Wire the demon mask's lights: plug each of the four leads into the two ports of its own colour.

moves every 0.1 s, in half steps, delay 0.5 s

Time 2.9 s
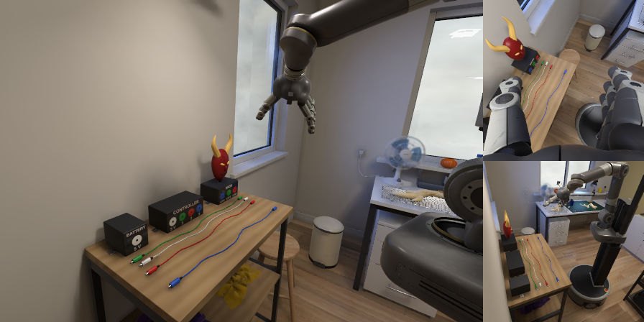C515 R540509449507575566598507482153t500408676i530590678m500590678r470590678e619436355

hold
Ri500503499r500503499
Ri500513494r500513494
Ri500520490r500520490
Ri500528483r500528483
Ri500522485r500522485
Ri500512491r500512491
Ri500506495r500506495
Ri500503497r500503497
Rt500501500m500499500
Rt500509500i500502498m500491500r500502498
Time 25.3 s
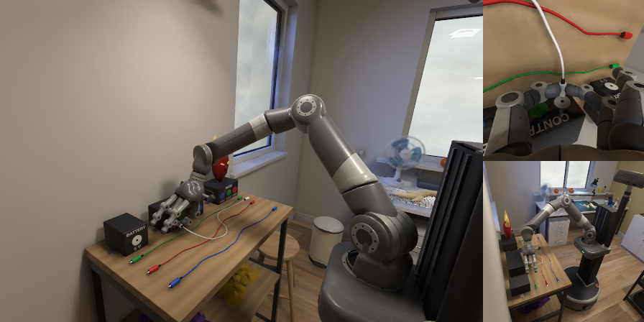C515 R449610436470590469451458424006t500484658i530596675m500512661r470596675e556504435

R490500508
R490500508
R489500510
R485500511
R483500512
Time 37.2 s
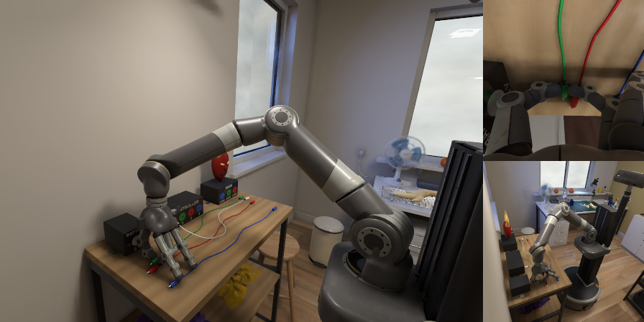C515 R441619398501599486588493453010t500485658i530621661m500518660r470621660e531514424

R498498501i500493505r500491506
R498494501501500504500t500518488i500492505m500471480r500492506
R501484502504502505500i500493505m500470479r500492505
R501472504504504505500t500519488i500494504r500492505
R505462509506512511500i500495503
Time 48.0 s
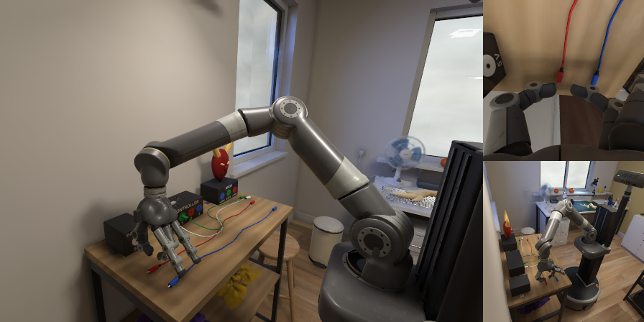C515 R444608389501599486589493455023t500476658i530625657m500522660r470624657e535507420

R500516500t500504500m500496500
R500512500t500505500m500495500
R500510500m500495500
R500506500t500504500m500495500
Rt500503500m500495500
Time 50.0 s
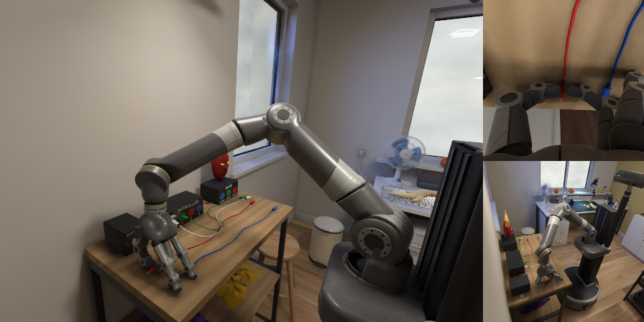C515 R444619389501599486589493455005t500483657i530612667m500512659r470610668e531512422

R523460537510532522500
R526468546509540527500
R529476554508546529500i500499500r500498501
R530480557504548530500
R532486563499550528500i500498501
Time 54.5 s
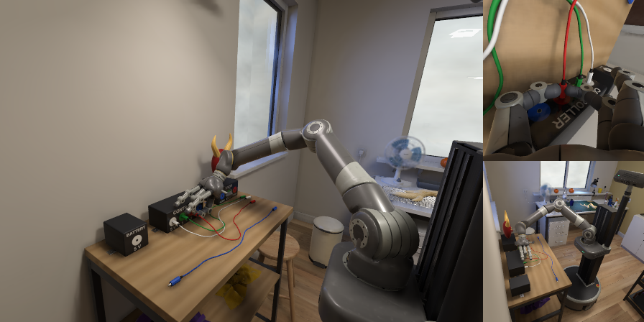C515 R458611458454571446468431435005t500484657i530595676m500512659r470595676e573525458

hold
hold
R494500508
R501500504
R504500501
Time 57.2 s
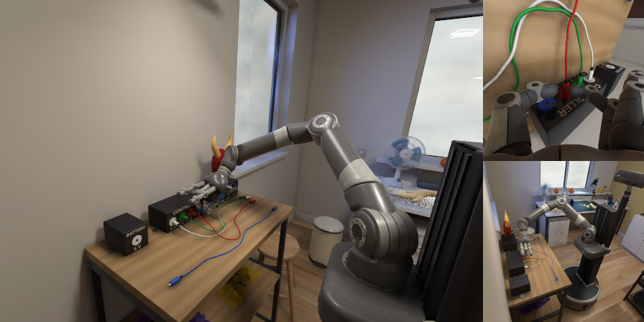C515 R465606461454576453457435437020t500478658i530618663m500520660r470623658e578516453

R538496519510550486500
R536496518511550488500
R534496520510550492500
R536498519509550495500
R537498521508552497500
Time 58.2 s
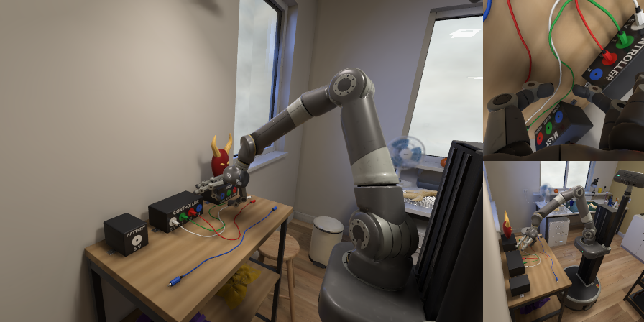C515 R488602473463592507407463497031t500472658i530624657m500526660r470624657e578485416

R544498542494554508500
R546498548492554507500
R548498555486552503500
R548498562483552499500
R547500571478550493500
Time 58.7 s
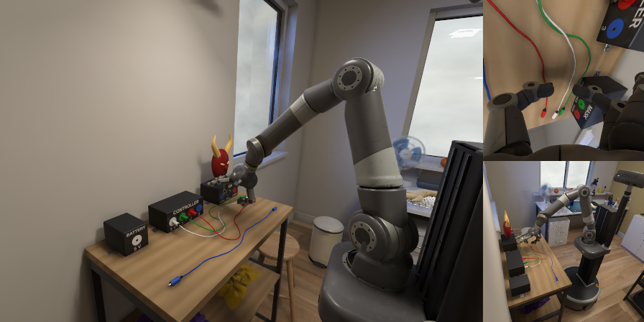C515 R499602482469591528419459541031t500472658i530624657m500526660r470624657e576481405

R546500573477546487500
R537502578476542481500
R526506578478536478500
R508516567480526479500
R493522555485516482500
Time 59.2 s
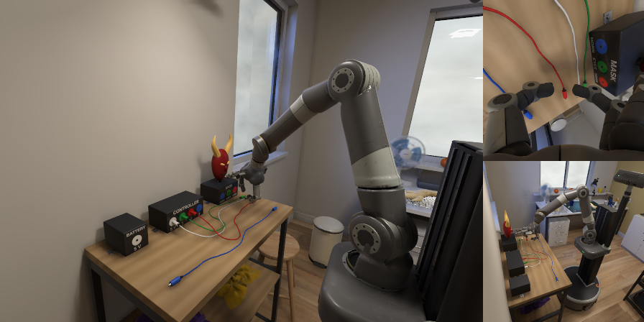C515 R512601496481593532453463580031t500472658i530625657m500526660r470624657e573482407

R486520539492508488500
R484516522498504494500
R491510511
R493506504
hold
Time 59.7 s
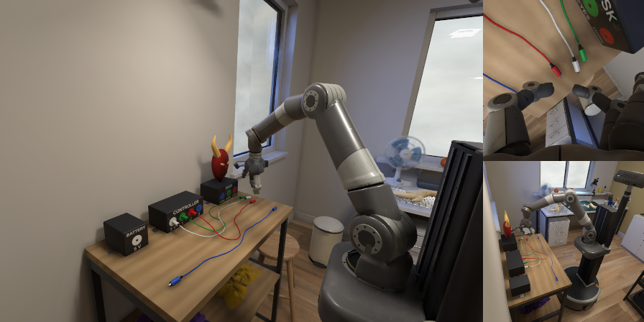C515 R521603516505599513483488598031t500472658i530625657m500526660r470624657e561496427

hold
hold
R494504502501504502500m500501500
R489512504499506503500
R487522506498506501500
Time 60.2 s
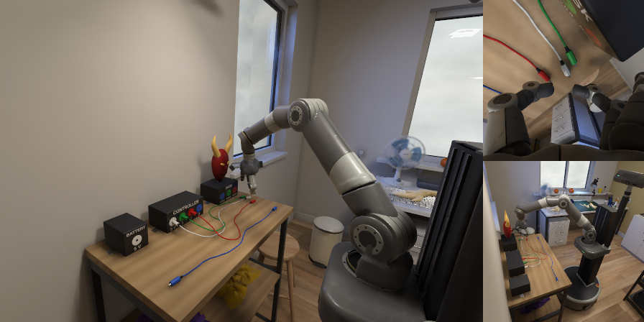C515 R518607522512599508486493599031t500472658i530625657m500526660r470624657e554505435

R489530506500504500500
R491534505
R494532502
R496526501
R498518501t500505500m500496500
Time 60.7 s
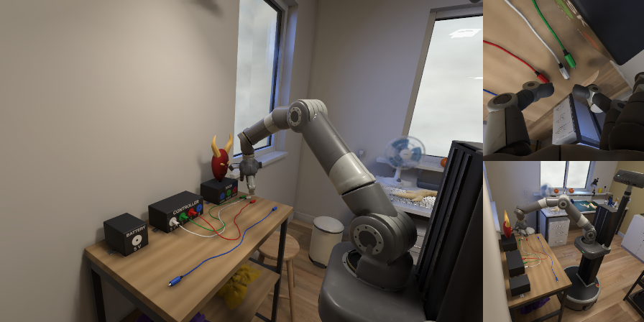C515 R517608522511599508489493599032t500472658i530625657m500526660r470624657e554506435

R500512500m500495500
R499510498500502500500t500505500m500495500
R500508500t500503500m500495500
R500504500t500503500m500495500
Rm500495500
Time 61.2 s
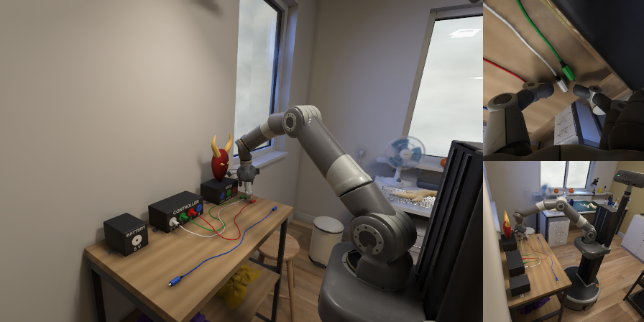C515 R515617524511599508491493599032t500472658i530625657m500527660r470624657e551511438

Rt500503500m500495500
Rt500504500m500495500
Rt500504500m500495500
Rt500502498i500499502m500494497r500499501
Rt500509494i500496504m500483489r500496503
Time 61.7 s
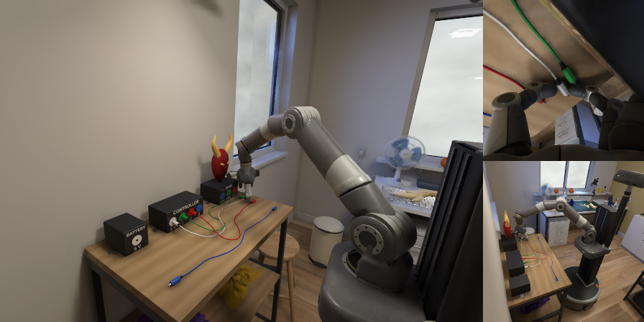C515 R515619524511599508492493599020t500477658i530625656m500520660r470624657e551511439

Rt500516489i500493506m500474481r500493506
Rt500517489i500493506m500475481r500493506
Rt500518490i500492506m500473482r500492506
Rt500518490i500492506r500492506
R501498497i500492506m500472481r500492506
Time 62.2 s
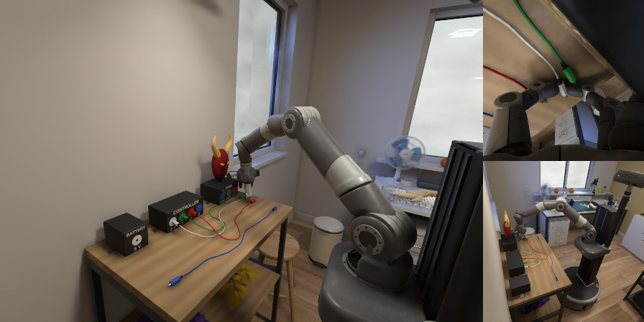C515 R515619524511599508492493599011t500480658i530625657m500514661r470624657e551511439

R505494496i500492505m500472480r500492505e510492499
R508486491502498499500i500492505r500493504
R514478485503496501500t500516490i500492505m500474481r500496502
R514470472501490504500t500513493i500492505m500478486r500493504
R512464456503484508500t500510495i500492505m500483490r500492505
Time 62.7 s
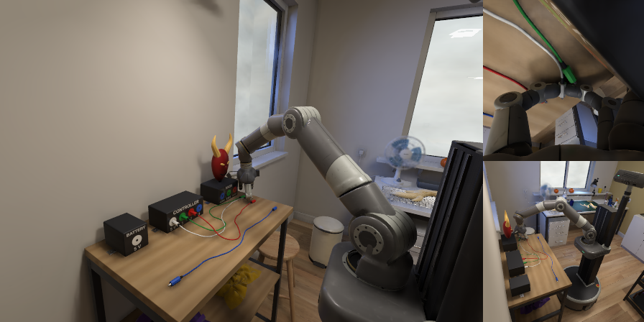C515 R515619524511599508492493599006t500483656i530615665m500512659r470614666e551511439

R502462436508474510500t500508496i500492504m500485491r500492504
R489462417511462513500t500510495i500496502m500482489r500497501
R476468405513454514500t500512493i500499500m500479486
R468476399513450514500t500514492i500499500m500477484r500499500
R459482398515446512500t500516490m500474481r500497501
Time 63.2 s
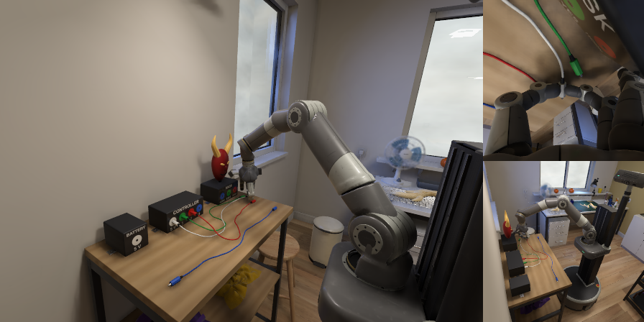C515 R517614520509599509488492599005t500483657i530603673m500512659r470604672e555505435

R453486398517446511500t500518489i500498500m500472479
R449490399518446509500
R448492402516448505500t500519489i500499500m500470478
R444496403515448501500
R442498404515448499500
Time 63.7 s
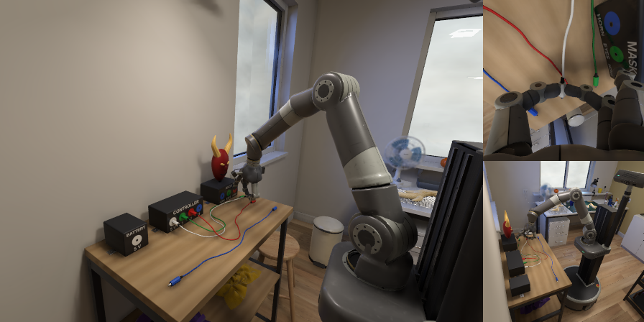C515 R513605497491597521454478586005t500483657i530596676m500511660r470597675e568486415

R441498406514448497500
R437498407513448494500
R435502408509448490500
R433502409509448490500
R432504411509448489500
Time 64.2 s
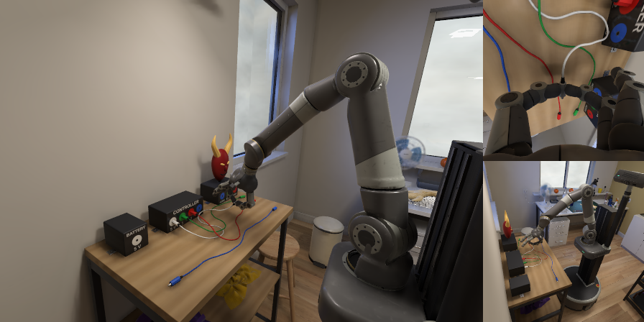C515 R498603469472592527420462547005t500484657i530594676m500512660r470595676e575479398

R430506412508450485500
R427508415505450484500
R425510416504448482500
R424510418504448480500e438532536
R422510419502448480500
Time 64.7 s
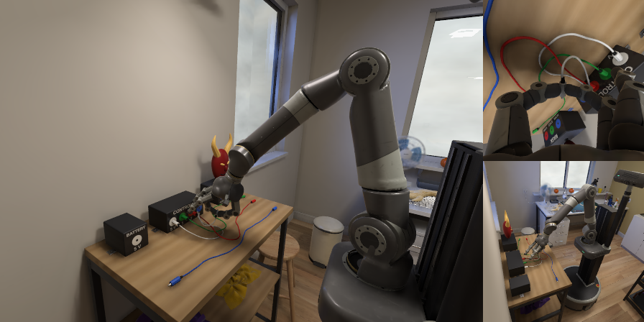C515 R480602443465591523406465497005t500484657i530594676m500512660r470595676e573478393

R422512427498450482500
R424514433496454482500
R433514447497462484500
R442512460498468488500
R454510476497478492500
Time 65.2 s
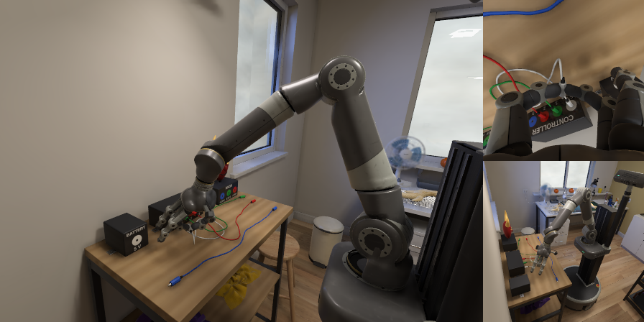C515 R459605419473596512416483449005t500484657i530594676m500512660r470595676e559484399

R465510491497486497500
R477506500t500517490m500471479r500499500
R488502502500498500500t500514492i500496502m500475483r500496502
R496502501t500511494i500493503m500480487r500493503
Rt500508496i500496502m500484490r500496502
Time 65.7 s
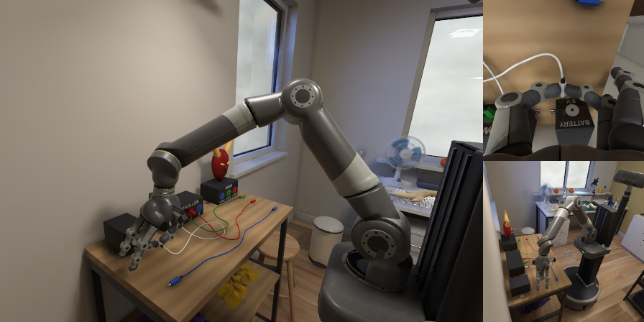C515 R440608402487599502441494419005t500484657i530594676m500512660r470595676e538497406

Ri500501500r500500499
R500498500r500503498
Ri500503499r500504498
R497500503499502498500
R492500507498504494500
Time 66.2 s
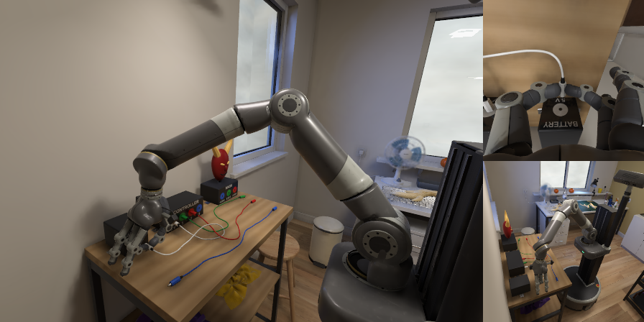C515 R434610401489599500447494415005t500484658i530591678m500512660r470591678e532502407

R485500511498504494500i500502499r500502500
R480502515
R480500515
R483500512
R486500509
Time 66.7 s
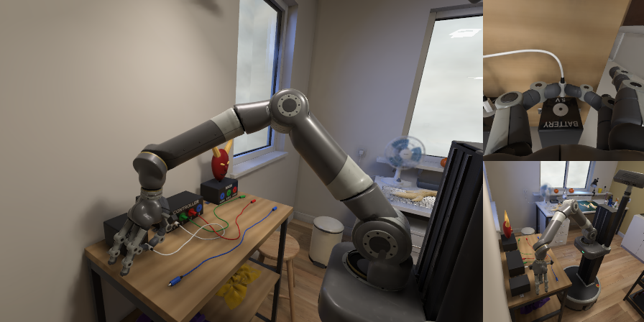C515 R434610401490599500446494416005t500483658i530592677m500512660r470593677e532503407

R487498506500500500500
R491500505
R493500504
R493498504
R493500504
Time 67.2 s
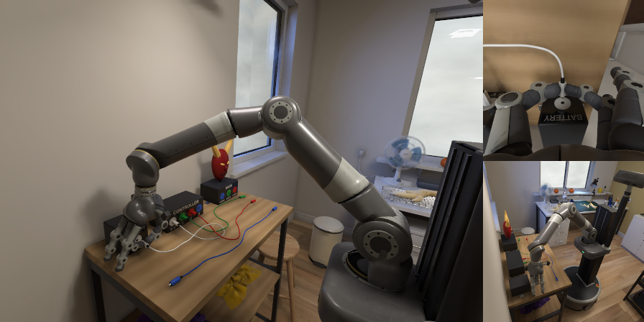C515 R429610405492600499445495417005t500483658i530594677m500512660r470595677e527507408

R493500504
R492498507
R490500508t500511494m500481487
R489500510t500513493m500478485
R489498510t500515491m500475482
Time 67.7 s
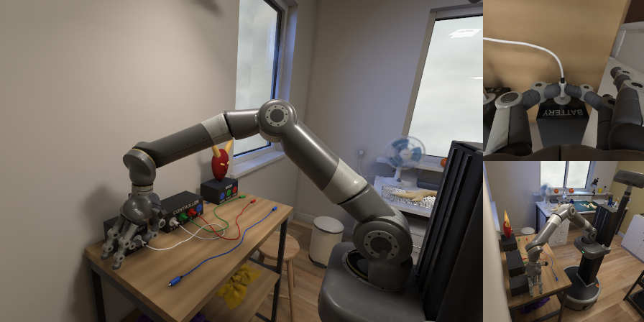C515 R427610406492600499445495417005t500483658i530594677m500512660r470595677e525509408

R487498511t500516490m500473480
R484498514t500518488m500471477
R482498515t500520487m500470477
R484498514
hold
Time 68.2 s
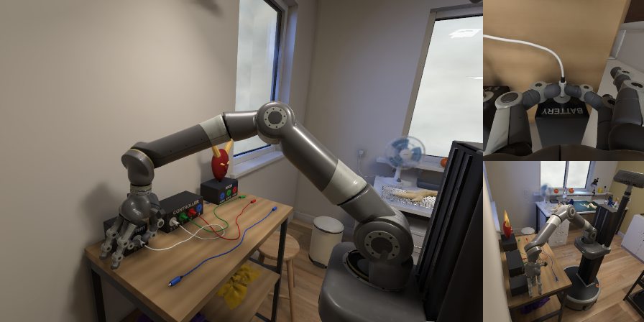C515 R425610407493600499445495417005t500483658i530594677m500512660r470595677e524511408

hold
R494498506
R499498503
R503498501
R504498501
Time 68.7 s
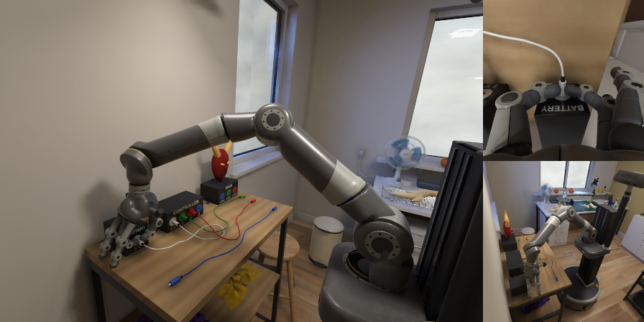C515 R424610407493600499445495417005t500483658i530594677m500512660r470595677e523512408

hold
R504498499
hold
hold
R503498501t500510494m500483489
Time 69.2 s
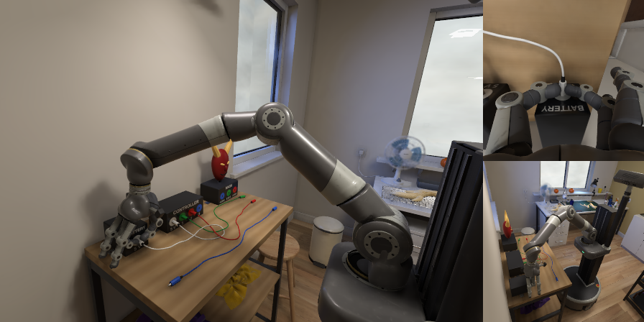C515 R424610407492600499445495417005t500484658i530594677m500512661r470595677e524511408

R501498502t500499500m500499500
Rt500498500m500501500
Rt500497500m500503500
Rt500496500m500504500
Rt500494500i500509496m500507500r500509496
Rt500497500i500517491m500506499r500517491
Ri500517490m500503499r500521487
R501496497i500516489r500517488
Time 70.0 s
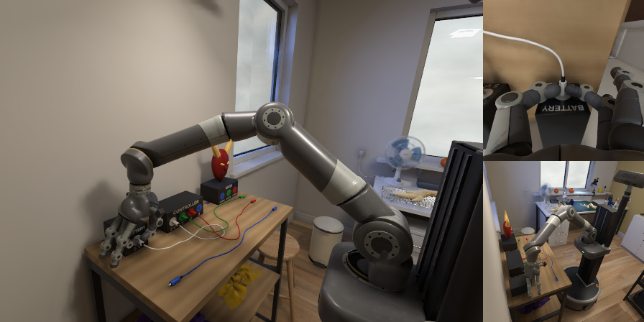C515 R424610407492600499445495417007t500483658i530594677m500513661r470595677e524511408

R509486495i500515489r500513489
R518472490501496504500i500512491r500509493
R532462481504486511500i500507494r500506495
R542460475506474519500t500498500m500502500
R545468470511464526500i500501499
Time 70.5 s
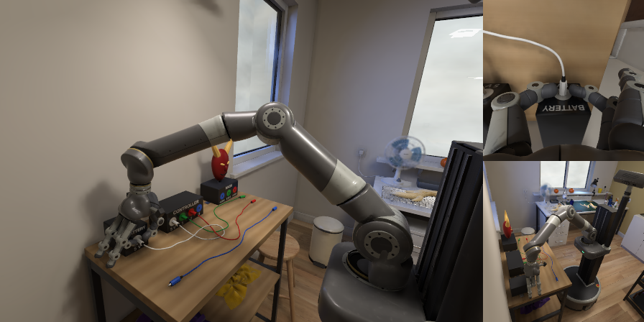C515 R424610408492600499445495417019t500478658i530608670m500520660r470610669e524511408

R544482468516458528500i500505496
R542494467518454528500i500505496
R542500469521450525500i500502498
R542502469523448518500
R542500467523448511500i500500499
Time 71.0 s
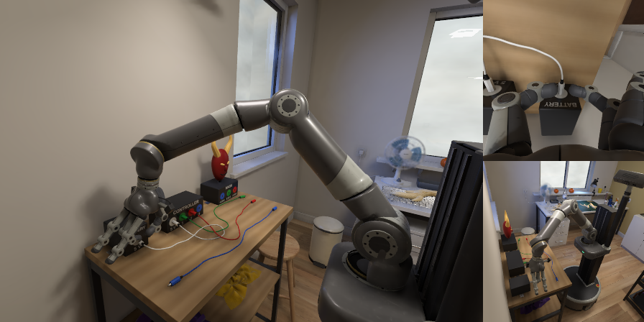C515 R431603404484599501455493411019t500478658i530622660m500520660r470624657e535500407

R539502466522446503500i500503497
R539502466521444495500
R536500469516446486500e511502526
R534500469511448477500
R531502473506450473500
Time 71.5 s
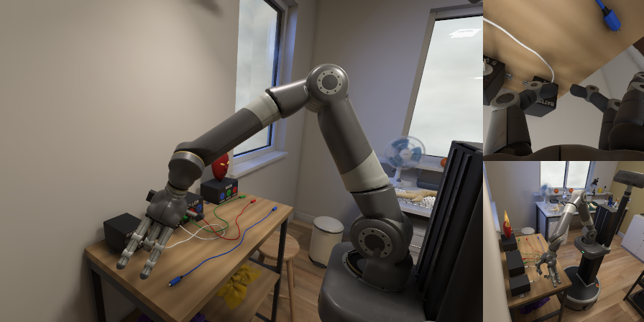C515 R442600395459591505500506400022t500476658i530623659m500522660r470625657e554486401

R529504473500452470500
R526504476498454469500
R521508480494460470500
R515514482493468473500
R512518485493476479500
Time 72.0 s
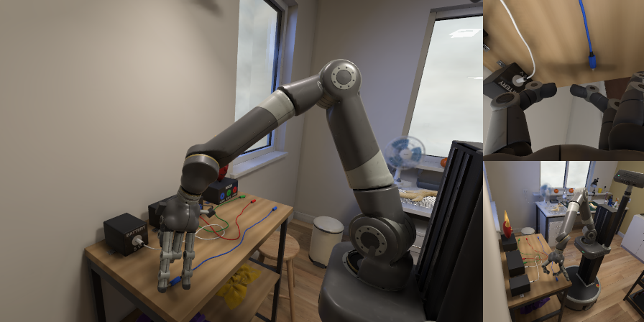C515 R453600385464593501551520416022t500476658i530622659m500522660r470625657e560484404

R509522490495484487500
R507520496497490492500
R502514499499496496500
R500508500
hold
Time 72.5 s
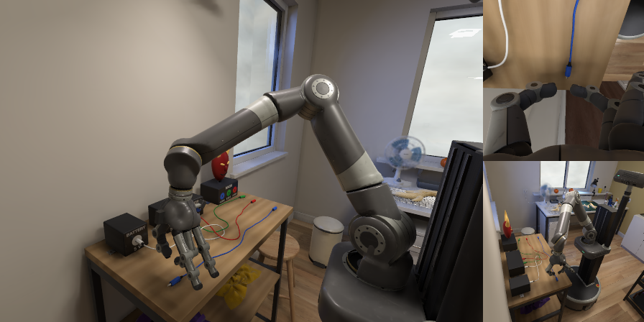C515 R460603379492599489583501445022t500476658i530623659m500522660r470625657e551493415

hold
R503502501500508500500
R503508503500514500500
R506518504500520500500
R506528504500524500500
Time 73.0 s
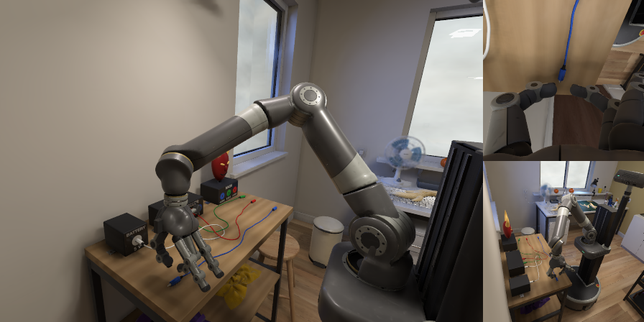C515 R462607377500599486588493452022t500476658i530623659m500522660r470625657e546497418

R503534503500516500500
R503536501500506500500
R500530500500502500500
R501522502t500504500i500502498m500495500
R500514500t500505500
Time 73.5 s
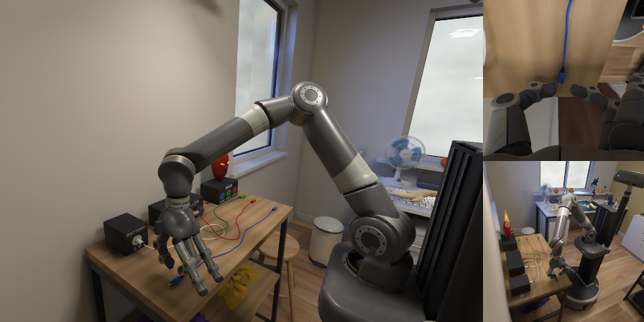C515 R463609378499599486582493444022t500476658i530623659m500522660r470625657e547497417

R500510500m500495500
R502506499t500504500m500495500
Rt500503500m500495500
R502502499t500503500m500495500
Rt500501499m500495497
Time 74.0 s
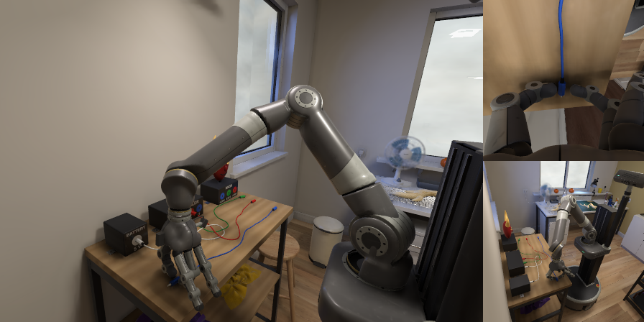C515 R463618378498599486578493437021t500477658i530623659m500521660r470625657e544499418

Rt500508494i500499500m500483489r500497503
Rt500515490i500496503m500474481r500493506
Rt500518488i500493505m500472479r500493506
R500500500t500518489i500494504m500472480r500492506
Ri500496503r500492506
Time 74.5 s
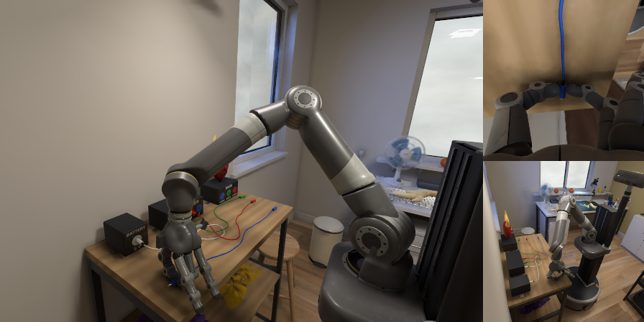C515 R463619378498599487578493437009t500482658i530622660m500514661r470625657e544500418

Rr500492506
Ri500501499r500492505
R500494500m500471480r500492505
R501488502500502500500
R501480504501502502500t500518489r500493504
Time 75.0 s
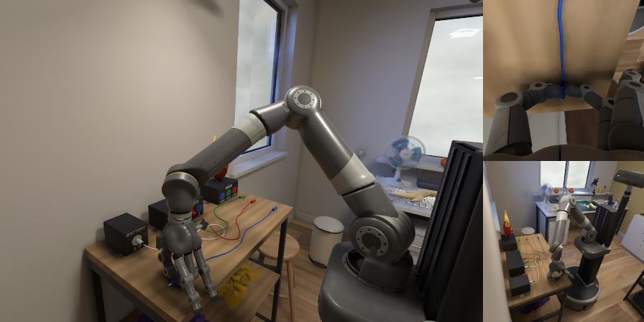C515 R463619378498599486578493437005t500483656i530610669m500512659r470617663e543500418

R503470508501504504500
R505460520505512509500
R508456535509520514500i500505497r500496502
R512458549509528520500
R515466563510536524500
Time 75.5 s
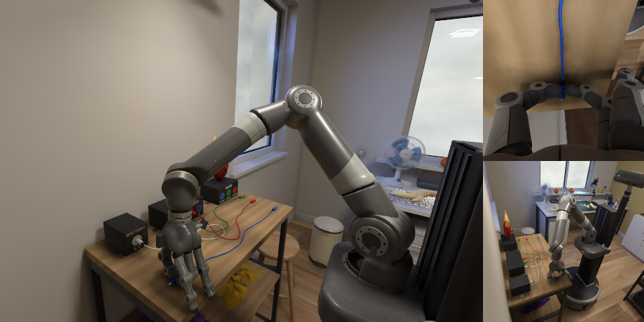C515 R463618379498599486577493437005t500484657i530604673m500512659r470606671e544499418

R519474574509542527500
R519480580507544527500r500498501
R519486587504546524500
R518490591499548522500
R518494597490548520500
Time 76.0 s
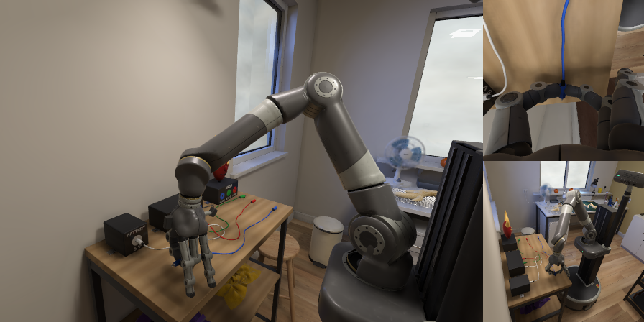C515 R464608386485599493567505426005t500484657i530606672m500512659r470599675e557489412

R520498601482548515500
R520502603469546508500e521510548
R516506598460540505500
R516510590454534503500
R514512584448528503500
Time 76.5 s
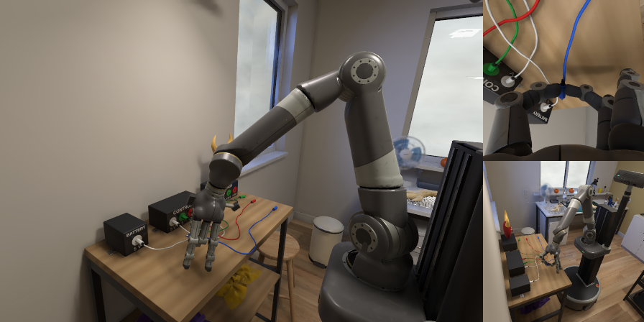C515 R469603409463592510526520406005t500484657i530608670m500512659r470597676e573479398

R511512576445524500500
R509514571444520498500
R505516564446516497500
R502516561450514496500
R496516552458512495500
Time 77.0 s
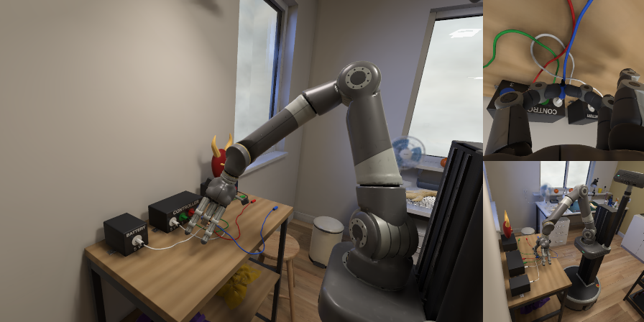C515 R474603436458591497484490402005t500484657i530608670m500512659r470597676e581484415

R491514541466508494500
R489512531478504497500
R488512521487502498500
R489506512494502500500
R491502505
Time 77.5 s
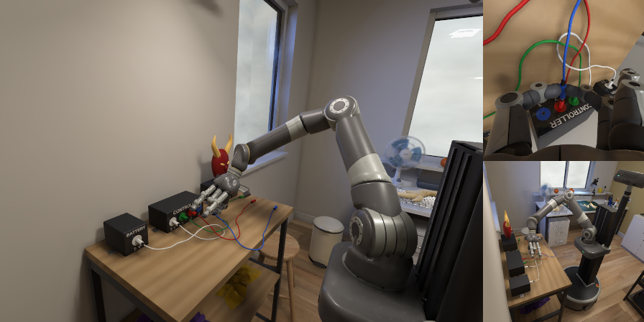C515 R476607455456580460466444425005t500484657i530608670m500512659r470597676e587506446

R498500501500500500500
hold
R500500500
hold
hold
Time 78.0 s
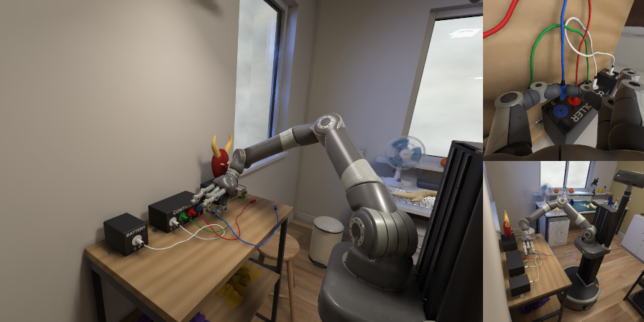C515 R474610462456572446461431439005t500484657i530608670m500512659r470597676e583519456

R494502502501500502500
R487502506
R484502510
R483502512
R482502510
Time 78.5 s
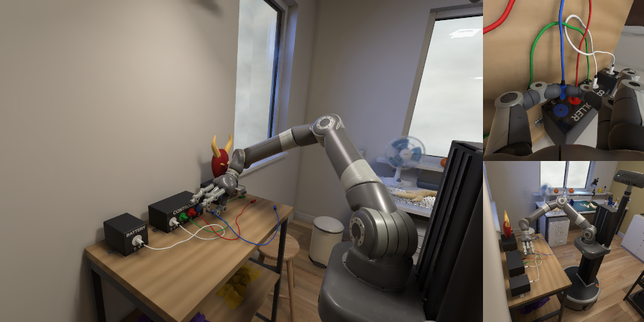C515 R473610463456572446461431439005t500484657i530608670m500512659r470597676e582519456

R484500510
R488498508501502502500
R490498508
R491500505
R492500503
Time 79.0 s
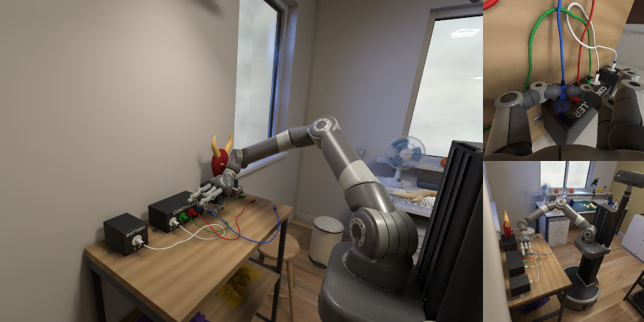C515 R469611465455572446462431439005t500484657i530608670m500512659r470597676e580521457

R492500503
R493500504
R491500505
R491500505
R490500508
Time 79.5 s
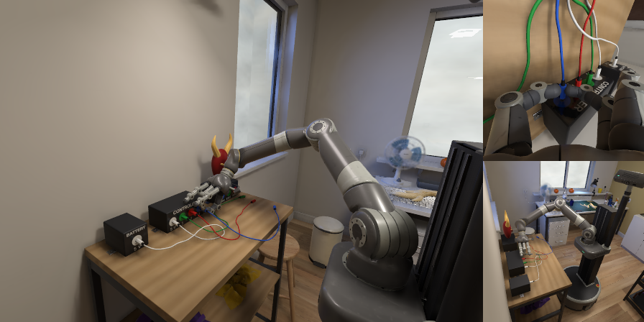C515 R466611467454571447462430439005t500484657i530608670m500512659r470597676e577523458

R488500508
R488500508
R489500506
R486500509
R484500510
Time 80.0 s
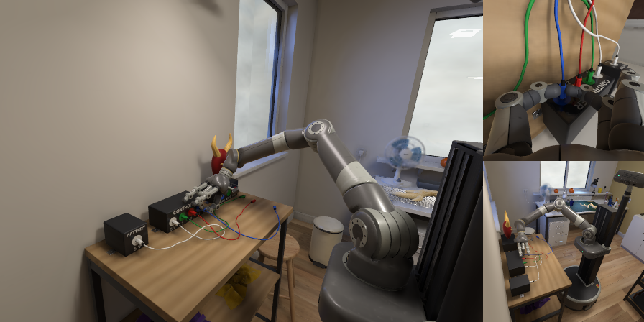C515 R465611468454571447462430439005t500484657i530608670m500512659r470597676e576525458

hold
hold
R491500505
R498500501
R502500499
